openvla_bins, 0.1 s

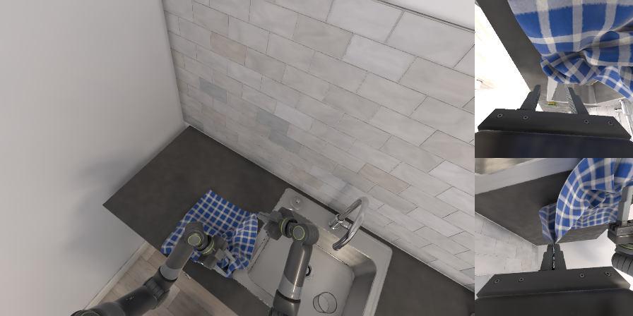R 93 225 948, -60 -9 79, -67 59 -44, 2. L -38 419 948, 55 73 40, 53 -68 50, 52. Camera 1267, 6 -56 -83

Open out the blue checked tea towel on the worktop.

128 128 128 128 128 128 0 128 127 127 128 127 127 121
